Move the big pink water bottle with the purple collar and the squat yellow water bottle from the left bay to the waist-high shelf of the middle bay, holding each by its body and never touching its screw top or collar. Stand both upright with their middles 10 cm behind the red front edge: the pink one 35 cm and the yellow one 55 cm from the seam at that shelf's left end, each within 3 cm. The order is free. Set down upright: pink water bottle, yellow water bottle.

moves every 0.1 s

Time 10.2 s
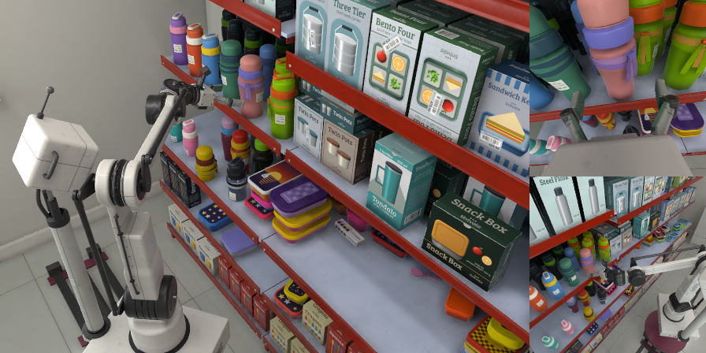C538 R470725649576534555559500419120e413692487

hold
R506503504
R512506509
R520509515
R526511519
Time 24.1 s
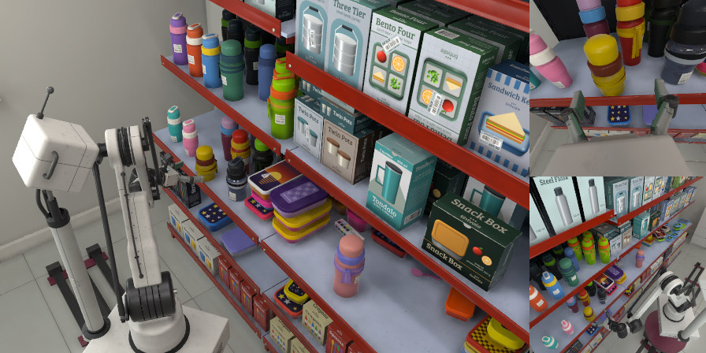C538 R424818660569534564568500427119e400707546

R489504517
hold
hold
R499500501
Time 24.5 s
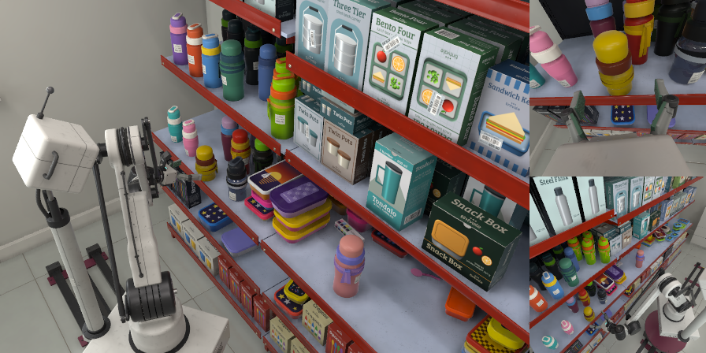C538 R422819665568534565569500428119e398709549

hold
hold
R505503505
R510506510
R518509517
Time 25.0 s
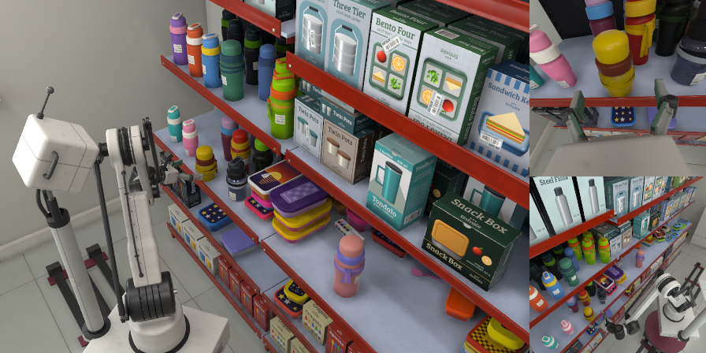C538 R423820667568534565569500428119e399709550

R522511522
R526513525
R526515527
R525514525
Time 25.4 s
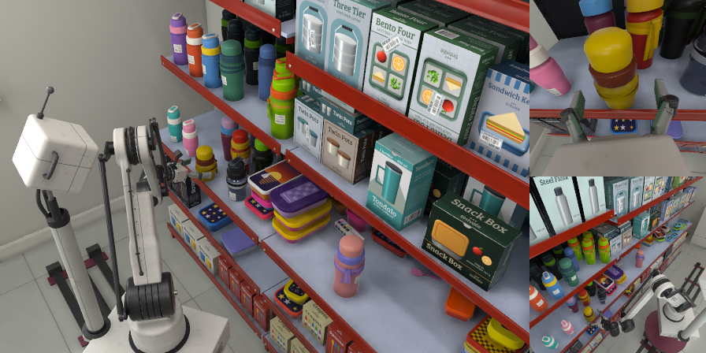C538 R431823673568534565569500428119e402713557

R522513523
R518510518
R513507513
R508504508
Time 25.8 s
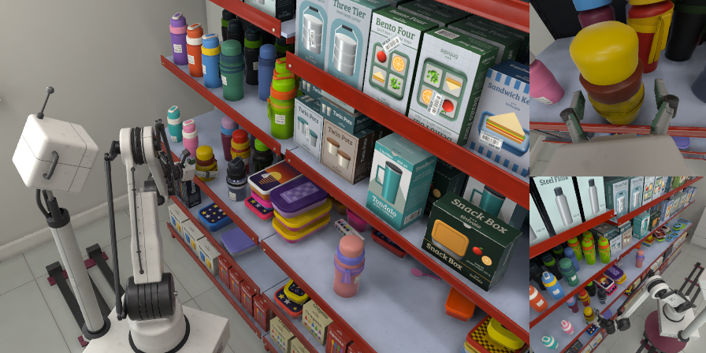C538 R438827680568534565569500428119e404717562

hold
hold
R500500500500500500460
R500500500500500500460
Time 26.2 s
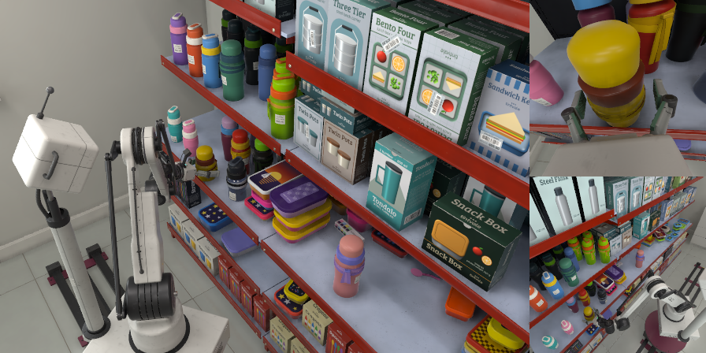C538 R438827681568534565569500428110e405718563

R500500500500500500460
R500500500500500500460
R500500500500500500460
R500500500500500500490
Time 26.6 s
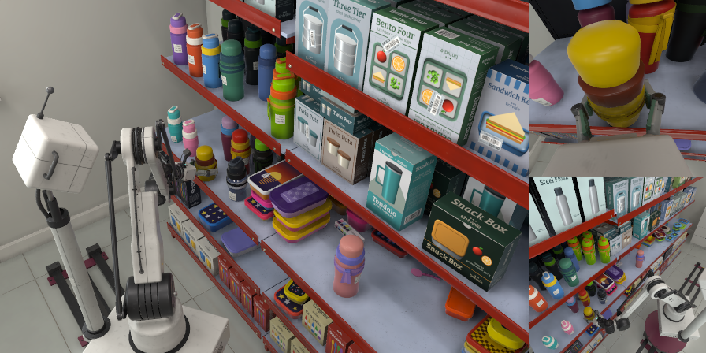C538 R438827681568534565569500428081e405718563

R500500500500500500490
R500500500500500500490
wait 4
R500493500
R501485500
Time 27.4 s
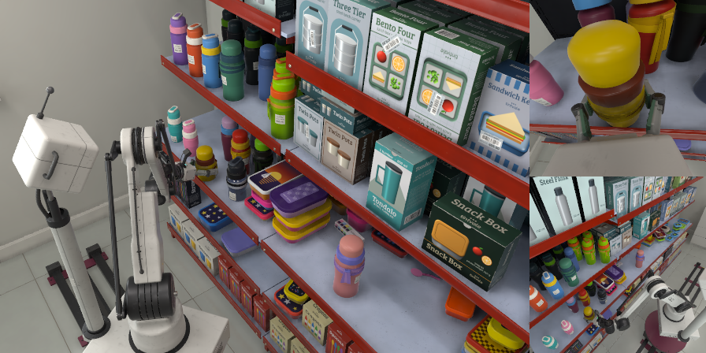C538 R438827681568534565569500428081e405718563

R501477500
R501474500
R501477500
R500482500
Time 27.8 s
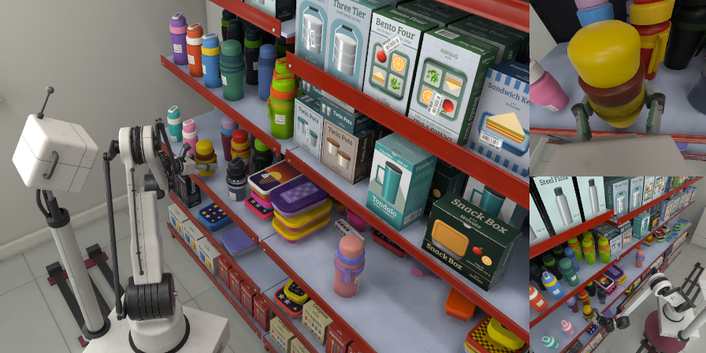C538 R438819681568534565569500428081e406713557

R500489500
hold
hold
hold
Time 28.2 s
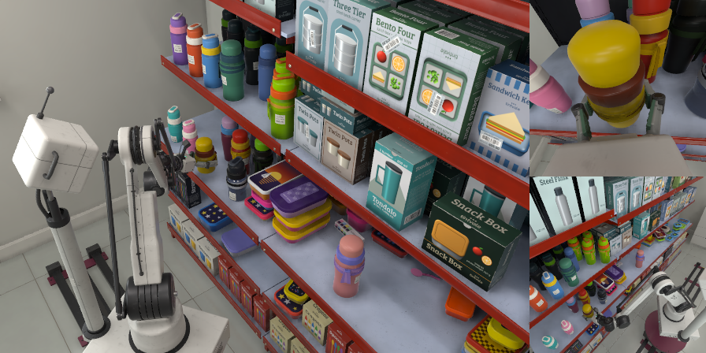C538 R438817681568534565569500428081e406712555

hold
R494500493
R487499485
R479498471
R476497459500499500500
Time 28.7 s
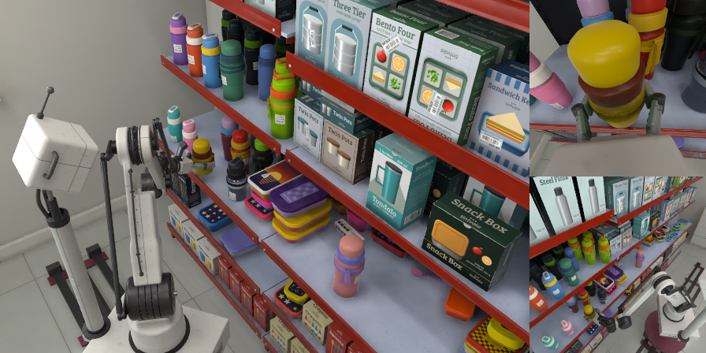C538 R435817677568534565569500428081e404711553

R482497448500497500500
R493497442500495501500
R511496439500493501500
R525496440500492500500
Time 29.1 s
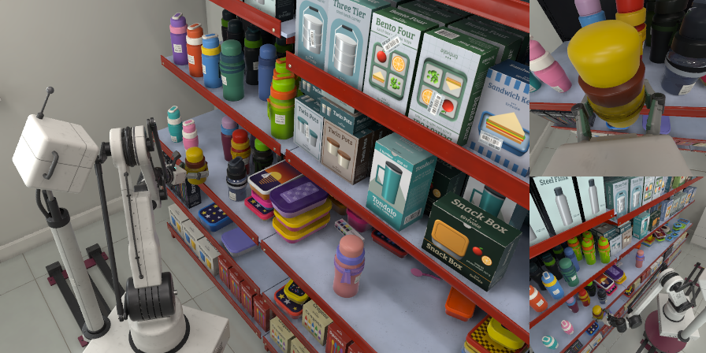C538 R431816659564534569573500432081e404704542

R536495441500491500500
R540496442500491500500
R542496442500492500500
R542496442499493500500
